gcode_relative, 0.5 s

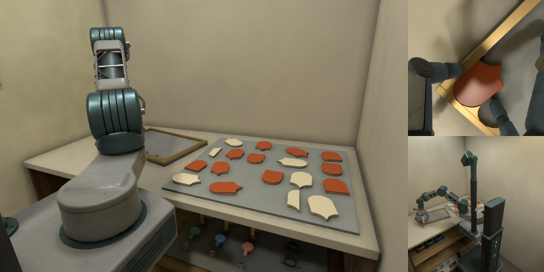R 551 440 34, 2 12 -99, -21 -97 -12, 68, tips 0 -42 157, 115 0 145, 0 44 157, -115 0 145. Base. Camera -201 -356 379, 84 43 -33, 44 -90 -5

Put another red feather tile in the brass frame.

G91 G1 X1.8 Y-11.0 Z23.1 A0.0 B0.0 C0.8 S66.0
M100 (index) 2.8 0.0 -2.0
M100 (middle) 0.0 -5.0 0.2
M100 (ring) -3.3 0.0 -2.5
